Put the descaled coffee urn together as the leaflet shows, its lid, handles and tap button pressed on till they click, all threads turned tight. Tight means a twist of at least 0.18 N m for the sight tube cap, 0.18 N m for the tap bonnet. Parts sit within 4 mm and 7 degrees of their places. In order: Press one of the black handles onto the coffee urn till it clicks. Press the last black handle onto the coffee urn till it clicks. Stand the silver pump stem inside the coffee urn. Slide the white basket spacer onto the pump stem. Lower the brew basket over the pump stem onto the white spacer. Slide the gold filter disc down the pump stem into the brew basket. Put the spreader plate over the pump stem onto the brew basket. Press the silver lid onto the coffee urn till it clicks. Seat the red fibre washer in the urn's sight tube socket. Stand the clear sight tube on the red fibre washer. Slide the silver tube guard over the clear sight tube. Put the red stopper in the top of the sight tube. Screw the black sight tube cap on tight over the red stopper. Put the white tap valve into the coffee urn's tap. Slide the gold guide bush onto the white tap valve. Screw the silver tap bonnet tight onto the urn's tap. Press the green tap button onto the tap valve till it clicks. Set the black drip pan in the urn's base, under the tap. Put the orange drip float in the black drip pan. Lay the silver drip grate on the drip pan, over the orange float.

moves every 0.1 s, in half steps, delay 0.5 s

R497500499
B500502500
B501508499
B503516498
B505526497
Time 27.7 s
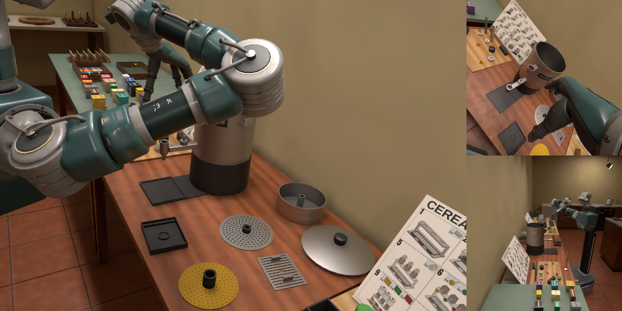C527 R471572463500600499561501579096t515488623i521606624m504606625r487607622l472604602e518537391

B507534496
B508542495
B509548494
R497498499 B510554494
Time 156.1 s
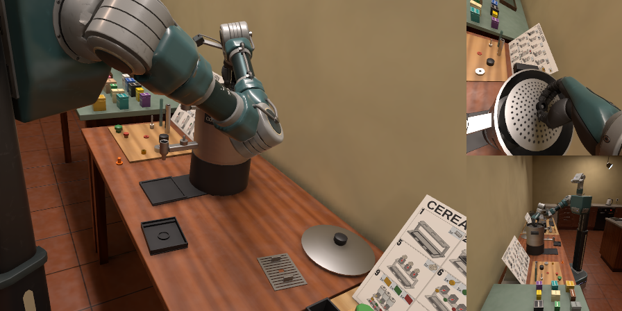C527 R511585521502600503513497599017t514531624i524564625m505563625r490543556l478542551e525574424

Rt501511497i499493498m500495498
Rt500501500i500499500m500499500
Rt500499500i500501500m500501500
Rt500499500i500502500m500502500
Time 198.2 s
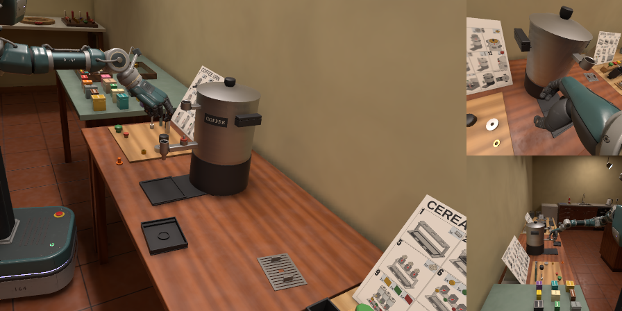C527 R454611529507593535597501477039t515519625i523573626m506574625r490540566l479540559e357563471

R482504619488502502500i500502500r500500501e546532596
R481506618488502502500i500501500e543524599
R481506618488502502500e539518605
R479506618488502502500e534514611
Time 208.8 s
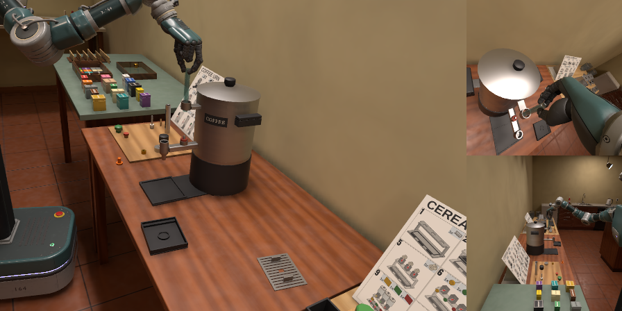C527 R479565504504600499595496470006t515536624i523557625m506558625r490543556l478542551e383554486

hold
hold
R497508503497500503500
R497520503
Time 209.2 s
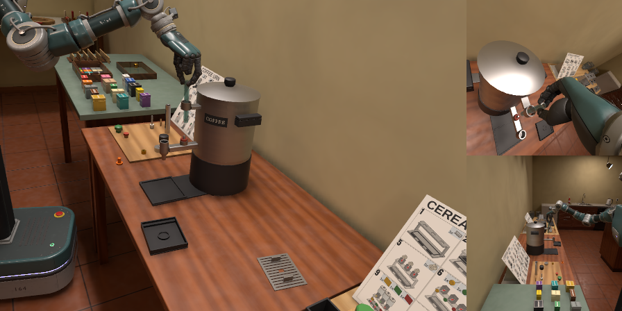C527 R479573504504600499595496470006t515536624i523557624m506558625r490543556l478542551e381557486

R499530504497500503500
R499534503497500503500
R497528503
R496520501
R496508501
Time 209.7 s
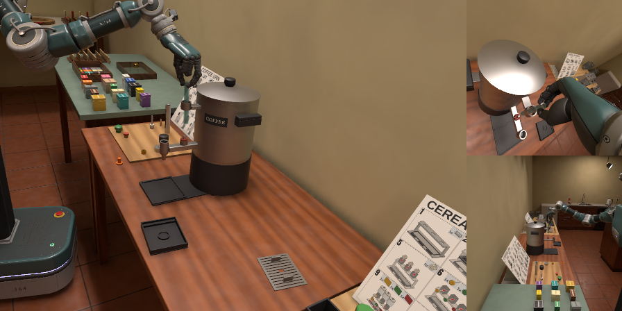C527 R479574504503600499595497470006t515536624i523557624m506558625r490543556l478542551e381557486

Rt503512496i499494498
hold
hold
R498500501
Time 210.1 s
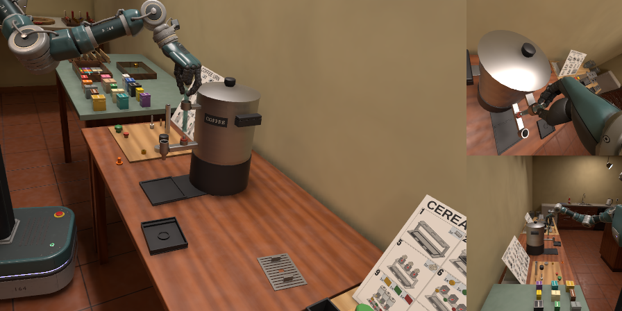C527 R479580504501600497596498471006t515536624i523557624m506558625r490543556l478542551e380559487

R498502501
R497504503502500499500
R497504503
R496504501
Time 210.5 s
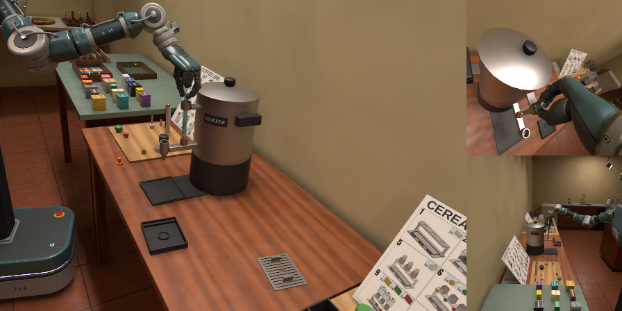C527 R479582504501600497596498470006t515536624i524557625m506558625r490543556l478542551e380560487

R496504501
R496504501
R497504503
hold
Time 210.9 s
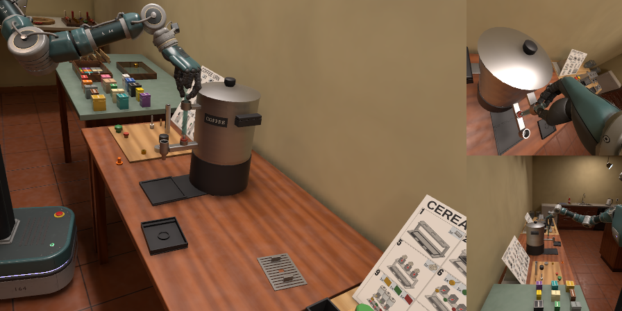C527 R479582504501600497596498470006t515536624i524557625m506558625r490543556l478542551e380560487

R498502501
hold
R496498501
hold
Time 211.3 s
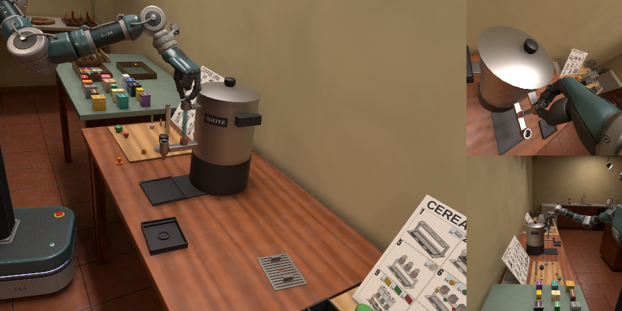C527 R479584504501600498596498470006t515536624i524557625m506558625r490543556l478542551e379561487

Rt501506499i499497499m500497499
Rt500499500i500499500m500499500
Ri500501500m500501500
Rt500499500i500502500m500502500
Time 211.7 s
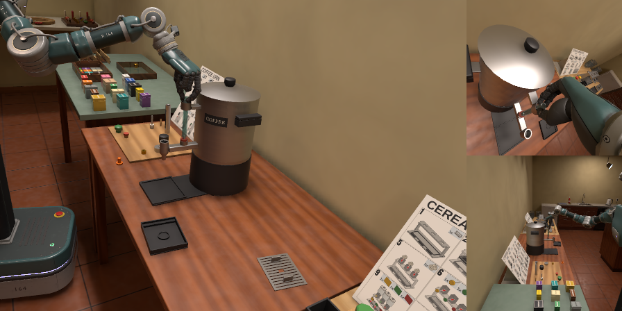C527 R479584504501600498596498471006t515536624i524557625m506558625r490543556l478542551e379561487

Rt500499500i500503500m500503500
Rt500498500i500503500m500503500
Rt500492500i500509500m500509500r500499502l500499503
Rt500487500i500513500m500513500r500498506
Rr500499505l501498506
